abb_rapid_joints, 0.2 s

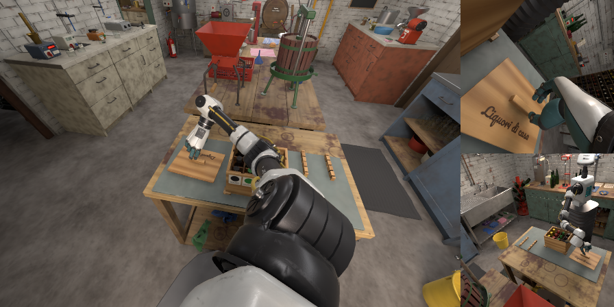R joints 27 49 74 87 -103 -114, 450 -452 85, 33 10 -94, -27 96 1, 26, tips 15 26 124, 23 67 125, 6 68 125, -10 40 66, -21 39 59. Torso joints 355. Base. Head -58 46. Camera 49 -75 657, 34 -59 -73, -85 -53 3
MoveAbsJ [27.3,49.0,73.6,87.5,-102.8,-114.4], vmax, fine, tool0;
g_MoveTo 26.4;
Set_thumb [15.3,26.0,123.8];
Set_index [23.3,66.7,124.8];
Set_middle [6.5,67.9,124.6];
Set_ring [-9.9,40.2,65.9];
Set_little [-21.1,38.9,59.3];
Set_torso [355.5];
Set_base [0.0,0.0,0.0];
Set_head [-58.3,45.7];

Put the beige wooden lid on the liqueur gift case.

MoveAbsJ [27.2,48.9,73.8,87.3,-102.8,-114.2], vmax, fine, tool0;
g_MoveTo 27.0;
Set_thumb [15.2,25.0,124.5];
Set_index [23.3,67.6,125.0];
Set_middle [6.5,67.6,124.8];
Set_ring [-10.0,40.3,66.6];
Set_little [-20.9,39.5,58.6];
Set_base [-0.1,-0.1,0.0];
